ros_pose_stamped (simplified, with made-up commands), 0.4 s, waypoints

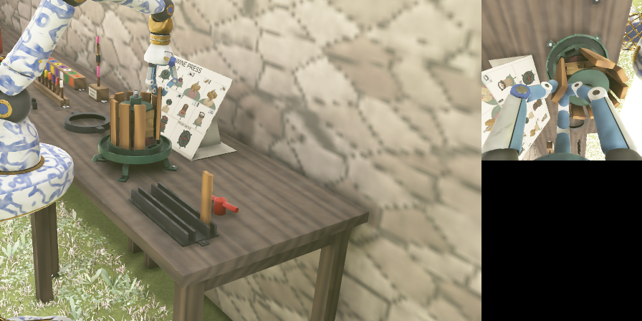R 512 20 250, -2 1 -100, -81 59 2, 5, tips 0 -15 145, 5 7 142, -5 7 142. Base. Camera -359 -1486 764, 58 72 -39, 80 -60 8
pose: {position: {x: 0.5118, y: 0.0203, z: 0.2503}, orientation: {x: 0.452, y: -0.892, z: -0.006, w: 0.006}}
gripper: {position: 0.0053}
thumb: {thumb_x: 0.0000, thumb_y: -0.0149, thumb_z: 0.1448}
index: {index_x: 0.0051, index_y: 0.0067, index_z: 0.1423}
middle: {middle_x: -0.0051, middle_y: 0.0068, middle_z: 0.1421}
base: {forward: 0.0000, left: 0.0000, turn_left: 0.000}

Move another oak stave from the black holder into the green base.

pose: {position: {x: 0.5117, y: 0.0189, z: 0.2431}, orientation: {x: 0.451, y: -0.892, z: -0.006, w: 0.006}}
gripper: {position: 0.0288}
thumb: {thumb_x: 0.0000, thumb_y: 0.0149, thumb_z: 0.1250}
index: {index_x: -0.0229, index_y: -0.0136, index_z: 0.1142}
middle: {middle_x: 0.0227, middle_y: -0.0126, middle_z: 0.1141}
base: {forward: -0.0001, left: -0.0001, turn_left: 0.000}
